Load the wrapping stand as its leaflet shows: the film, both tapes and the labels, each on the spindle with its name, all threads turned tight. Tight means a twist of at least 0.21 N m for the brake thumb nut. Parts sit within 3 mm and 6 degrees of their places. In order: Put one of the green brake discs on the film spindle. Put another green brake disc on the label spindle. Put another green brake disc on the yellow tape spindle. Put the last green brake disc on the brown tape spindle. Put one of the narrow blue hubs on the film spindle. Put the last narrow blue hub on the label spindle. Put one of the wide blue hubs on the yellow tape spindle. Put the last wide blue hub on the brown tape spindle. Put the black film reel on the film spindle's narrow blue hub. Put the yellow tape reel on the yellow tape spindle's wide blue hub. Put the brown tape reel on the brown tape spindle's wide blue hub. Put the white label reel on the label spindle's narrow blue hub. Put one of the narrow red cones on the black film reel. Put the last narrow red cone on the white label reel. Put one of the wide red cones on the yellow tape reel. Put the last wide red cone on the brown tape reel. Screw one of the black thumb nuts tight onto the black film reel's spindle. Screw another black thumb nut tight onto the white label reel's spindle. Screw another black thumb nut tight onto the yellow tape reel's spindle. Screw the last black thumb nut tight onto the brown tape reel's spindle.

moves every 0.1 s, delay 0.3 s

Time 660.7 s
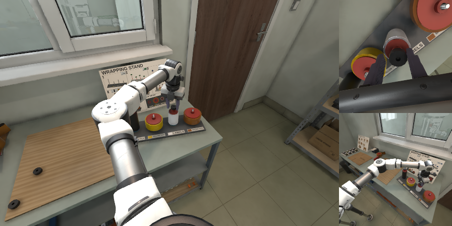C542 R504633405500600500595500469041e460574326

R500500500499443500500
R500500500499441499500
R501500500500441499500
R500500500500441500500
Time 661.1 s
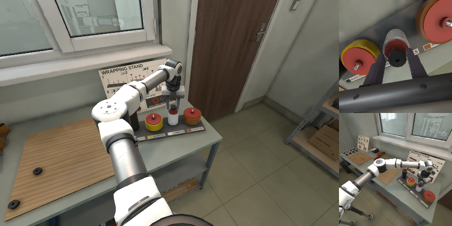C542 R504633405500600500598500518041e460573326

R500500500499440500500
R500500500499440500500
R500500500499440499500
R500500500499441499500e499501499
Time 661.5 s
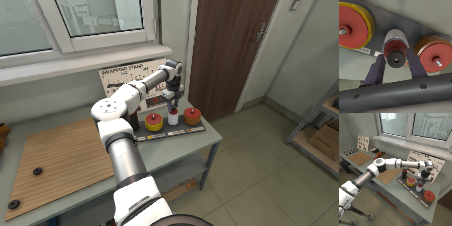C542 R504633405500600500554500584041e460572326

R500500500499441499500
R500500500499440500500
R500500500499440500500
R500500500499440500500
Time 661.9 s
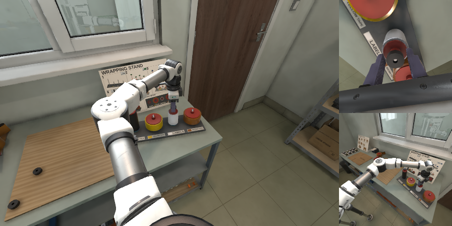C542 R504633405500600500475500597041e460572326

R500500500499441500500
R501500500500441500500
R501500500500441500500
R500500500499440500500
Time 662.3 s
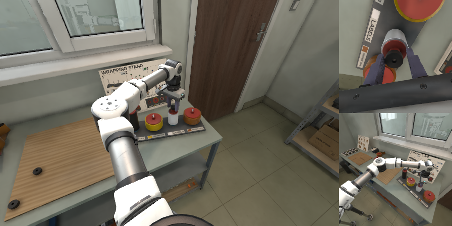C542 R504633405500600499412500547041e461570326

R499500500499440499500
R500500500499440499500
R500500500499441500500
R500500500499441500500e501500501
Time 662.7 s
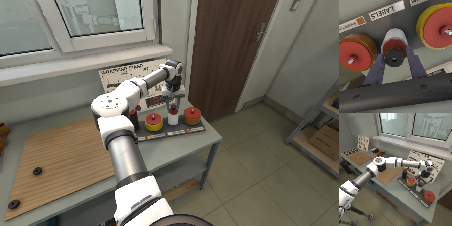C542 R504633405500600500406500467041e461568326

R500500500500441500500
R500500500500440500500
R500499500499440500500
R500500500499440499500
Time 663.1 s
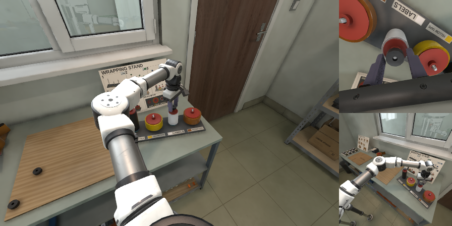C542 R504633405500600500460500409041e461568326

R500500500499441499500
R500500500499445500500
R501500500499463500500
hold
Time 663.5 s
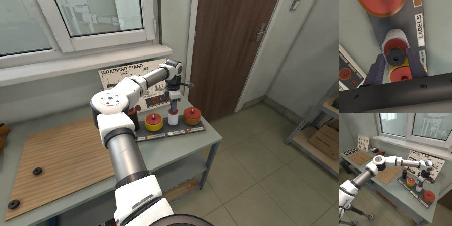C542 R504633405500600500540500408041e461566326

hold
R499500500500500500494
hold
hold
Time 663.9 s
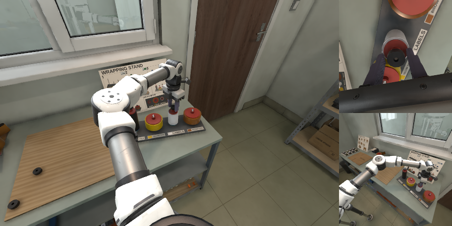C542 R504633405500600500567500426041e462565326

hold
R500500500500500500494
hold
R499500501500500500494
hold
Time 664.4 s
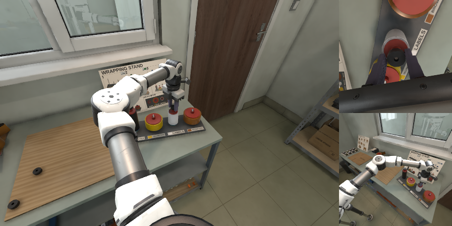C542 R504633405500600500567500426031e462565326

R499500501500504500494
R499500501501523500500
R499500501501544500500
R498500501501557501500
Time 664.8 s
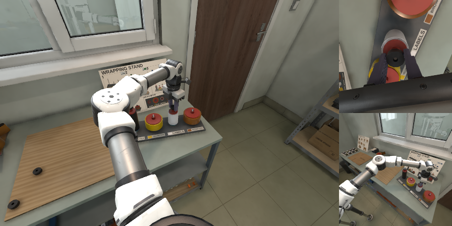C542 R504633405500600500566500425031e462565326

R498500501501560501500
R499500501502560500500
R499500501502560500500
R499500501502560500500
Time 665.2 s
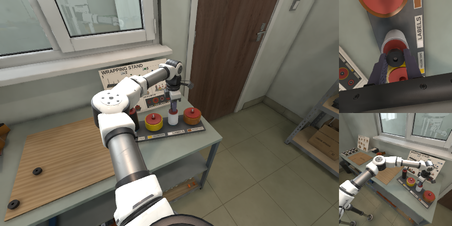C542 R504633405500600499504499400031e462566326

R498500501502560501500
R498500501502560500500
R498500500502560500500
R498500500502560500500
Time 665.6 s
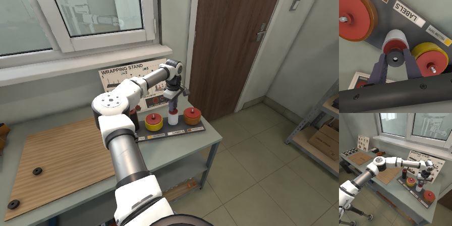C542 R504633405500600499429499429031e461568326

R498500500501560500500
R498500500501560500500
R498500500501560500500
R498500500501560500500
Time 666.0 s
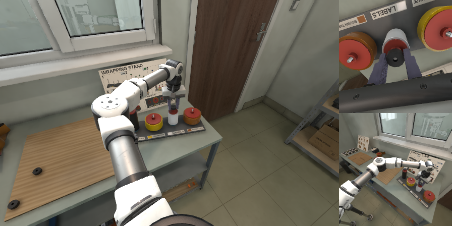C542 R505633405500600500400500504031e461569326

R498500500501560500500
R497500500501560501500
R497500500501560501500
R497500500501560501500
